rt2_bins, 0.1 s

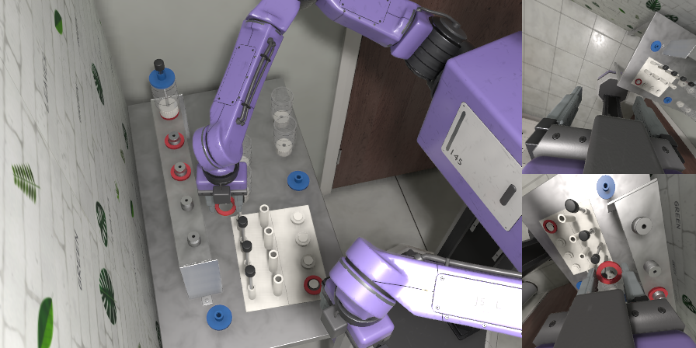R 525 -243 973, -1 1 -100, 90 -43 -1, 44. L 493 143 1184, 0 0 -100, 0 -100 0, 94. Base. Camera 719 317 2020, -24 -48 -85, -90 44 0

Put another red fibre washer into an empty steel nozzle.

0 140 118 129 128 128 128 151 128 128 128 128 128 128 0 128 128 128
